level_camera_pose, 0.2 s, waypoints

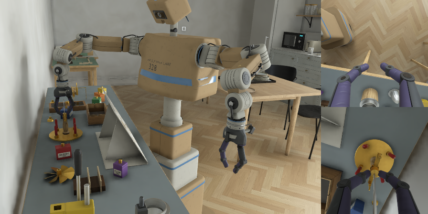R -497 523 1457, 0 100 0, -83 0 -56, 15, tips 0 -16 145, 0 15 146. L 259 496 887, 0 100 0, 53 0 -85, 27, tips 0 22 146, 0 -21 146. Base. Camera 653, 1 31 95, 100 -3 0
R376631614500600500417500444015t500500500i500500500 L565624472500600500553500415027t500500500i500500500 B500500500

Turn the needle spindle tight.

R376631614500600499404500473000t500505498i500492497 L565624472500600500553500415026
